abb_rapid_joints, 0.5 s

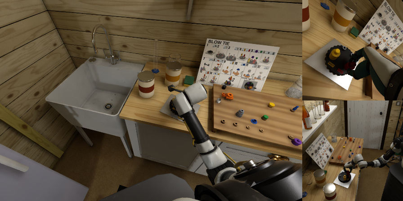R joints 6 21 114 -5 -93 46, 431 -385 986, 1 1 -100, 71 -70 0, 22, tips 16 27 124, 24 65 126, 6 65 125, -10 43 55, -22 42 51. Torso joints 447. Base. Head -21 48. Camera 65 -32 1548, 62 -24 -75, -36 -93 0
MoveAbsJ [5.7,21.1,114.4,-5.0,-93.4,46.1], vmax, fine, tool0;
g_MoveTo 22.3;
Set_thumb [16.3,27.4,124.1];
Set_index [23.8,64.6,125.7];
Set_middle [5.7,64.8,124.9];
Set_ring [-10.4,42.8,55.5];
Set_little [-22.1,42.0,50.6];
Set_torso [447.3];
Set_base [0.0,0.0,0.0];
Set_head [-21.0,48.1];

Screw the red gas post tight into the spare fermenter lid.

MoveAbsJ [16.4,9.9,101.0,-28.1,-107.4,68.0], vmax, fine, tool0;
g_MoveTo 20.6;
Set_thumb [15.9,26.3,124.2];
Set_index [24.0,65.1,125.5];
Set_middle [5.8,65.5,125.1];
Set_ring [-10.6,42.8,55.3];
Set_little [-21.7,42.0,50.5];
